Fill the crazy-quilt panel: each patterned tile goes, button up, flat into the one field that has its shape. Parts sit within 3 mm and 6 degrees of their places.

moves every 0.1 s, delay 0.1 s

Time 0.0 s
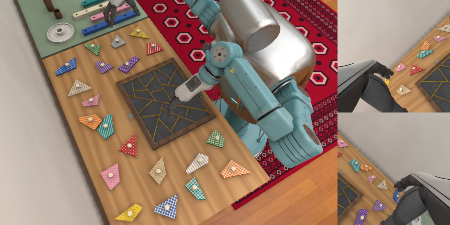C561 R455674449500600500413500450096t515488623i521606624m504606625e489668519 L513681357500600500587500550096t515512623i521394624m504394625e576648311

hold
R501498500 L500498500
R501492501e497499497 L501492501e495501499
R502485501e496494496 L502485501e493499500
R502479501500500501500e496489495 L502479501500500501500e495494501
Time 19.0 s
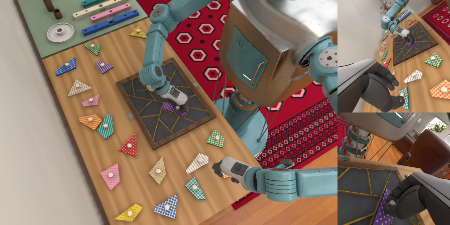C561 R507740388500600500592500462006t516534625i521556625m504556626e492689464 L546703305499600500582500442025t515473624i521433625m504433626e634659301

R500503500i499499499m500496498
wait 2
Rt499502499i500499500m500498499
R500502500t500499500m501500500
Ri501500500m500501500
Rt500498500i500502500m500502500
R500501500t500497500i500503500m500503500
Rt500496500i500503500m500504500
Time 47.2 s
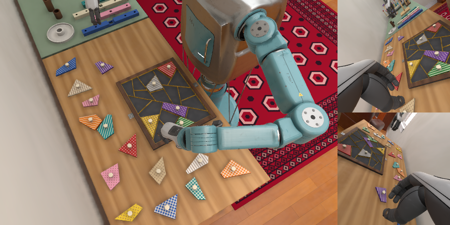C561 R418702480500600500509500400025t515527624i521567625m504566625e457659558 L503702333500600500582500443025t515473624i521433625m504433626e591659329

hold
hold
hold
hold
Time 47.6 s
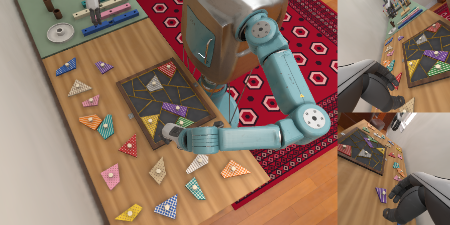C561 R418702480500600500509500400025t515527624i521567625m504566625e458659558 L503703333500600500582500443025t515473624i521433625m504433626e591659329

hold
L502503496
L505507490500499500500
L512516477500498500500
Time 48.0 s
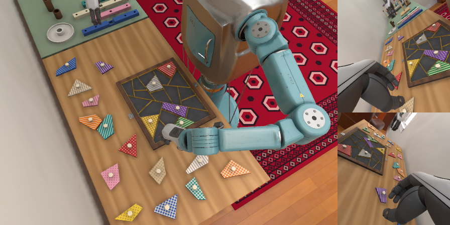C561 R418702480500600500509500400025t515527624i521567625m504566625e458659558 L504703332499600500582500443025t515473624i521433625m504433626e592659329

L519525465500497500500
L523532456500496500500
L525535451500496500500
L525534452500496500500
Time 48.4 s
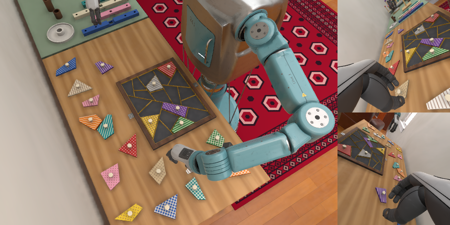C561 R418702480500600500509500400025t515527624i521567625m504566625e458659558 L512714317499600500585501447025t515473624i521433625m504433626e595659330

L523530458500497499500
L516520472499498499500
L508511485
L503504494
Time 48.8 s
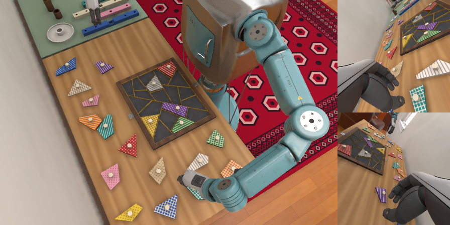C561 R418702480500600500509500400025t515527624i521567625m504566625e458659558 L520725302500600500587500450025t515473624i521433625m504433626e594662330

L501501498500499500500
hold
L500500500500500500500
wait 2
L503515505
